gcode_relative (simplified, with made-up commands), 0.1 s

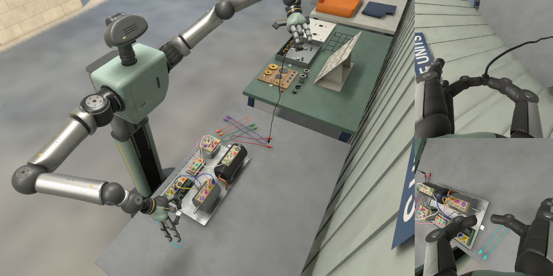R 521 -322 249, 40 49 -77, 42 -85 -32, 22, tips 0 -21 129, 23 101 131, 0 19 130, -23 103 129. L 661 388 656, 52 -63 -57, -21 55 -80, 7, tips 0 15 129, 23 -78 145, 0 -9 130, -23 -77 146. Base. Camera 905 -640 1247, -38 54 -75, 84 55 -4

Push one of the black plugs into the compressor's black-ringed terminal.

T1 G91 G1 X0.0 Y0.0 Z0.0 A0.0 B0.0 C0.0 S21.5
T2 G91 G1 X0.0 Y0.0 Z0.0 A0.0 B0.0 C0.0 S0.0
